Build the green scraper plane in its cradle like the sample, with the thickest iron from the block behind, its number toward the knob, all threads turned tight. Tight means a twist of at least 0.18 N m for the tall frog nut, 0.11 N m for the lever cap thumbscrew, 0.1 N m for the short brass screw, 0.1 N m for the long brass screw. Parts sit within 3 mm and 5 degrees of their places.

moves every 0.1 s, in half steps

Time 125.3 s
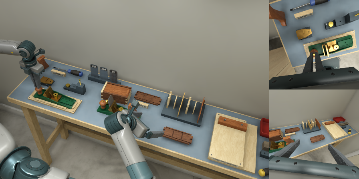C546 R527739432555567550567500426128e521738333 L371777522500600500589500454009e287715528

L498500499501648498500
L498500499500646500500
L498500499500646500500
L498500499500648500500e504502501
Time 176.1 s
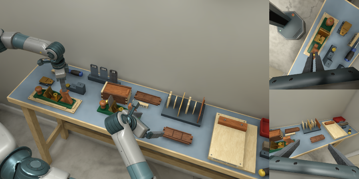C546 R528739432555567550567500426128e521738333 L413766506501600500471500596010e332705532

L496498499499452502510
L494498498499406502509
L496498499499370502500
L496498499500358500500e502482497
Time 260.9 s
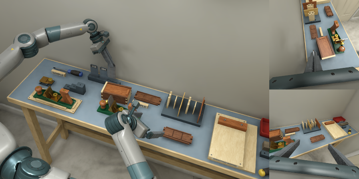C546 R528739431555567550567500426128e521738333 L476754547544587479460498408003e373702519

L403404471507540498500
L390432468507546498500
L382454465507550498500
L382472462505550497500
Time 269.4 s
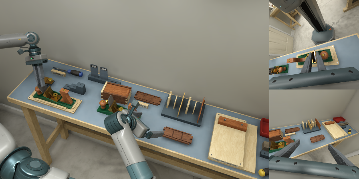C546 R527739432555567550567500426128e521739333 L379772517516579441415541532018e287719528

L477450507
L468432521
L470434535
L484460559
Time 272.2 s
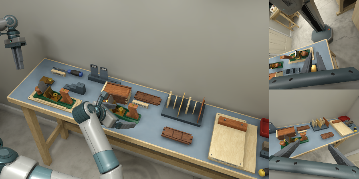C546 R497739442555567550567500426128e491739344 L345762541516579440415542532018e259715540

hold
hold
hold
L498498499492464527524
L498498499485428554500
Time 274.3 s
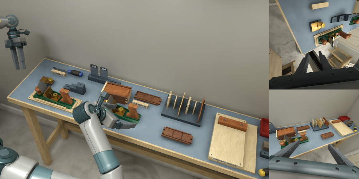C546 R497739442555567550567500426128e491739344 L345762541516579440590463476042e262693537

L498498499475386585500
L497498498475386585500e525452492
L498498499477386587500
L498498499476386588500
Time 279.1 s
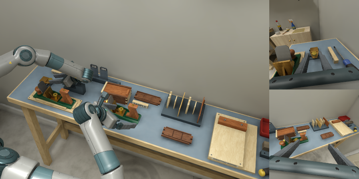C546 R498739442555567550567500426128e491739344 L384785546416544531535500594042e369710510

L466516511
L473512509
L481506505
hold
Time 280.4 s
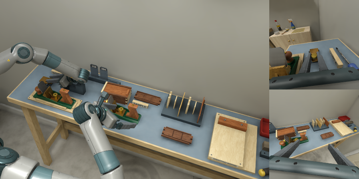C546 R498739442555567550567500426128e491739344 L379788548416544531535500594025e366710513

hold
L495460496500500497500
L490420490498500493500
L479384478496500486500
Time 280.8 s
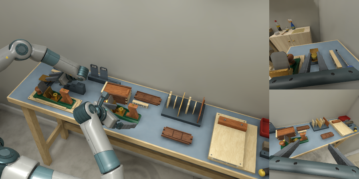C546 R498739442555567550567500426128e491739344 L379781548417546531535500594025e365705514

L468374464492500481500
L456376452488498473500
L454384445486498466500
L454404443486498460500
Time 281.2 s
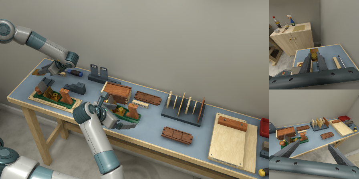C546 R498739442555567550567500426128e491739344 L373762540425560529535499594025e351682518

L457426442484498456500
L460452445482498455500
L464472448482498455500
L466490453482498455500
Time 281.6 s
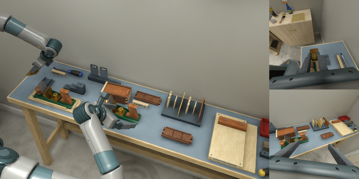C546 R497739442555567550567500426128e491739344 L367755533441577523535499594025e329667522

L469498455482500452500e376466521
L472502455482500452500e376462511
L474502456482500452500e378462502
L475502457482500452500e375474503
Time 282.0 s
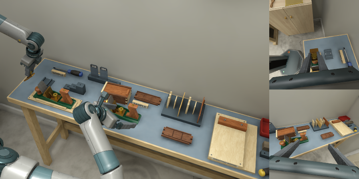C546 R498739442555567550567500426128e491739344 L363755526464592514535499594025e309660525

L477500461482500452500e370490506
L483500466482500452500e369512513
L487498472482500452500e368530518
L492498478482500452500e373544518
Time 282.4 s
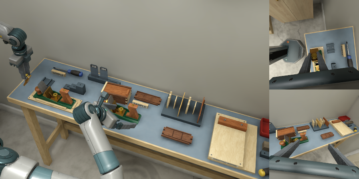C546 R497739442555567550567500426128e491739344 L360756520493600503535499594025e287660526

L495498483482500452500
L499496489482498452500
L502496491482498452500
L505494494483500453500
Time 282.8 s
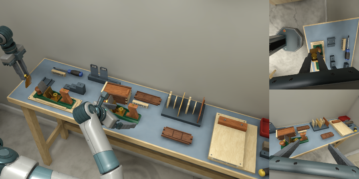C546 R497739442555567550567500426128e491739344 L360756518517598494534500594025e266670529

L507492495483500453500
L505494497483500453500
L507494498482500452500
L509500502483500451500
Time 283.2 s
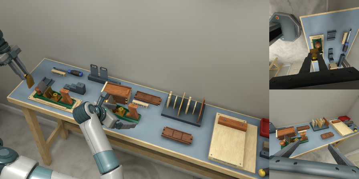C546 R497739442555567550567500426128e491739344 L361755517545588484534500594025e249684529

L512506507483500451500
L519520515483500451500
L524534522483500453500
L527552527486500460500
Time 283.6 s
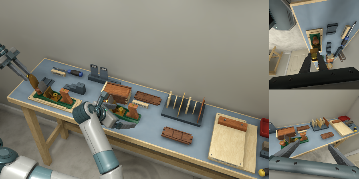C546 R497739442555567550567500426128e491739344 L364758519564573476535500594025e237699528

L527560524489498468500
L519546515493498479500
L508526506
hold
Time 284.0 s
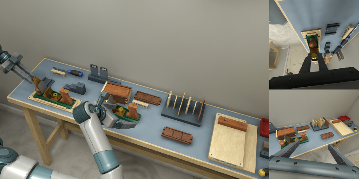C546 R497739442555567550567500426128e491739344 L368766523574562473534500594025e235708528

hold
hold
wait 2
L500496497
L504496495500500497500
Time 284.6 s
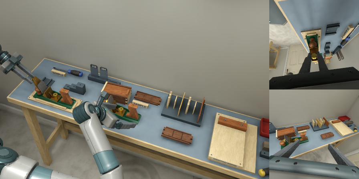C546 R497739442555567550567500426128e491739344 L368767523574562473534500594025e235708528

hold
hold
L500496497
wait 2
L511498493500500503500
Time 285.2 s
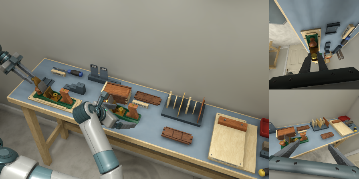C546 R497739442555567550567500426128e491739344 L369767522574561473534500594025e236708529

L522500489501502506500
L527498486503502510500e549464522
L527496486503500510500
L524492489504500508500
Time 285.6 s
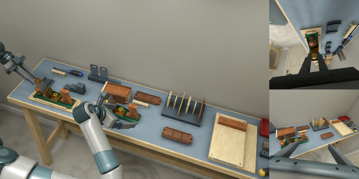C546 R497739442555567550567500426128e491739344 L372767521571565473535501594025e241704531

L522492489504500508500
L515498491
L511506493
L507512495
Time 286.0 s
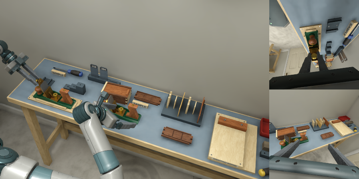C546 R497739442555567550567500426128e491739344 L375767519569568474534500594025e246700533

L507512495500500500500
L505512497500500503500
L504512495
L502508497
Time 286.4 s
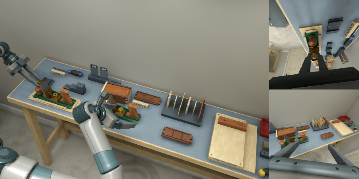C546 R497739442555567550567500426128e491739344 L376769519568569474535501594025e249699534

hold
L500500497
L500498497500500500500
hold
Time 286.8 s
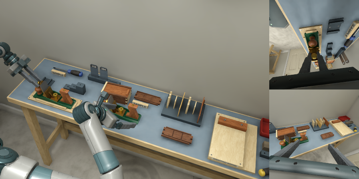C546 R497739442555567550567500426128e491739344 L377770519567570475535501594025e250699534

hold
L498498499
L500502497
L501508496500500500500
L502510497
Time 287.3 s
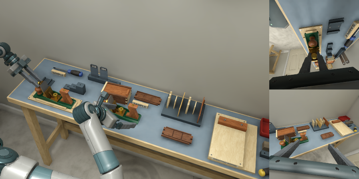C546 R497739442555567550567500426128e491739344 L377771519567570475535501594025e250699534

L502512497502500501500
L502510497
L502510497
L502512497
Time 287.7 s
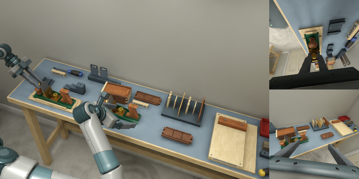C546 R497739442555567550567500426128e491739344 L378773519566571475535501594025e252699535

L502512497
L502512497
L502512497
L502512497
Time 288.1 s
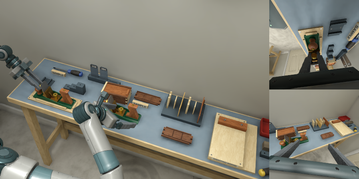C546 R497739442555567550567500426128e491739344 L378776518566571475535501594025e253700536

L502512497
L502512497
L502512497
L502512497
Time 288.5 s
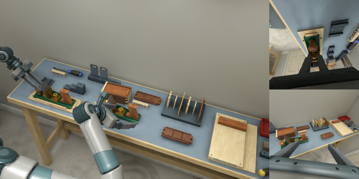C546 R497739442555567550567500426128e491739344 L379778518566570475535501594025e254701536

L498498499
hold
hold
hold
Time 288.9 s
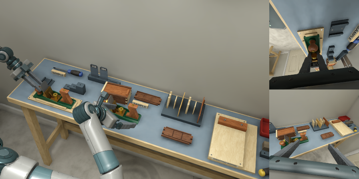C546 R497739442555567550567500426128e491739344 L379778518566570475535501594025e254701536

hold
hold
L500496497500500500510
L500498497499500502500
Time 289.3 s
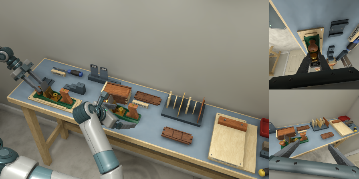C546 R497739442555567550567500426128e491739344 L379778518566570475535501594034e254701536

L500498497493504512500
L497498498488508524500
L497498498484510533500
L498496496480512538500
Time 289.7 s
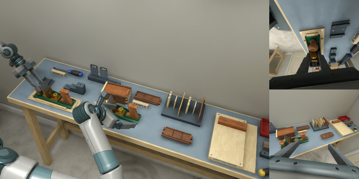C546 R497739442555567550567500426128e491739344 L379778518556577468537511592035e259699538

L497496495477514538500
L497494495476516537500
L495494496475516534500
L497494498474518533500
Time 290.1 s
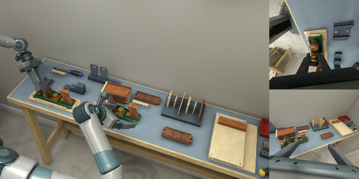C546 R497739442555567550567500426128e491739344 L378778518536581453541532586035e271698541

L497494498472518532500
L497494498473520530500
L497494498473520530500
L497496498473522530500
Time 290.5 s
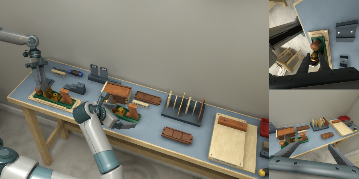C546 R497739442555567550567500426128e491739344 L378777518516577438542551575035e285699543

L497496498472522529500
L497494498474522526500
L498496499482516519500
hold
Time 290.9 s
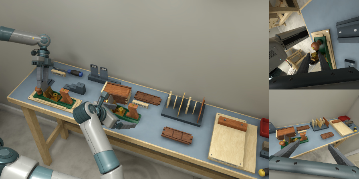C546 R498739442555567550567500426128e491739344 L378776518499570428542566563035e300703543

L496498499
L496498499500500500466
L496498499500500500500
hold
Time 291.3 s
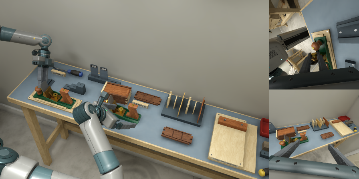C546 R497739442555567550567500426128e491739344 L378776518497569427541567561025e302704543

hold
L497498500501500498500
L498498499512496494500
L498498499526492490500
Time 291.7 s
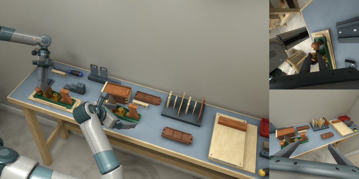C546 R498739442555567550567500426128e491739344 L378776518498571429542565564025e301703543

L498498499536490487500
L497498500540488486500
L497498500540488486500
L499498502540488486500
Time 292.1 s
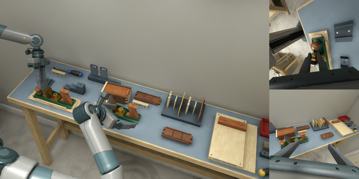C546 R497739442555567550567500426128e491739344 L378777518509585447541545579025e292695542

L499498502540488486500e463442483
L499498502540488486500
L499498502540490486500
L499498502540490486500
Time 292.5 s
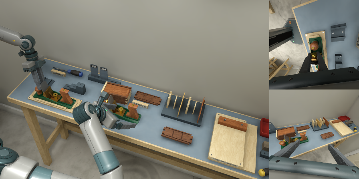C546 R497739442555567550567500426128e491739344 L378777518518592466539525589025e286685539

L499498502540490486500
L497498500538490487500
L497496498526492490500
L497498498515496494500
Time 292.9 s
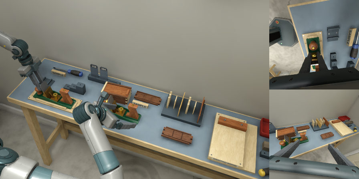C546 R497739442555567550567500426128e491739344 L378777518527596489534501594025e284675535

hold
hold
hold
hold
L498498499500500500510
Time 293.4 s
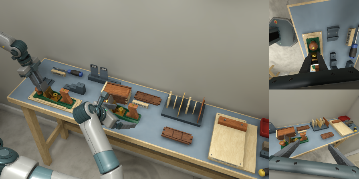C546 R497739442555567550567500426128e491739344 L378777518528596490534500594025e283674534

L498498499500500500509
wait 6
L497500500
hold
hold
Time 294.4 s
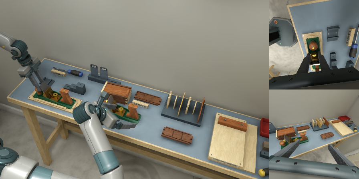C546 R497739442555567550567500426128e491739344 L378777518527596490534500594034e284674534

L497500500488504506500
L497500500474506510500
L497500500464510513500
L497498498460512514500
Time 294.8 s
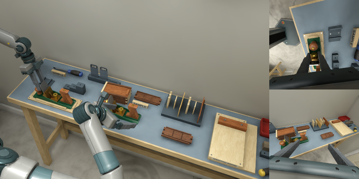C546 R498739442555567550567500426128e491739344 L378777519522595476537515592034e284679536

L495498496459512513500
L497496495459512513500
L498498496459512513500
L498498496459512513500
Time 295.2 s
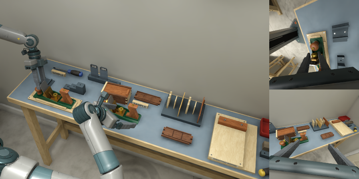C546 R497739442555567550567500426128e491739344 L378777518512588454541538583034e289689540

L498498496459512513500
L497498498459510513500
L498496496459512513500
L497496498460510514500
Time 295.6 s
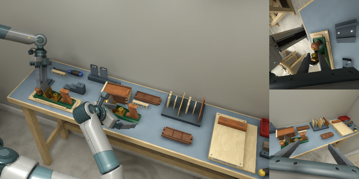C546 R497739442555567550567500426128e491739344 L378776518501575434542559568034e297698542

L500498497471508510500
L498498499
hold
L497498498500500500467
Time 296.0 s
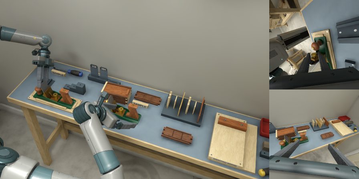C546 R498739442555567550567500426128e491739344 L378776518497568427541567561034e302703543

hold
hold
hold
L497500500501500498500
L497500500512496494500
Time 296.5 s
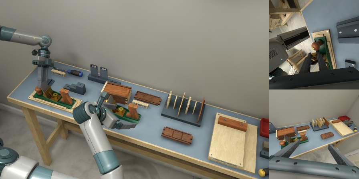C546 R497739442555567550567500426128e491739344 L378776518497568427541567561025e302703543

L497500500526492490500
L497500500537490489500
L499500502541488487500
L498502503541488487500
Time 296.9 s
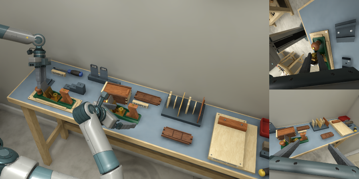C546 R497739442555567550567500426128e491739344 L378776518504579439542554573025e295696542

L498502503542488485500
L499502504542488485500
L499500504542488485500e465436480
L499498504542488485500
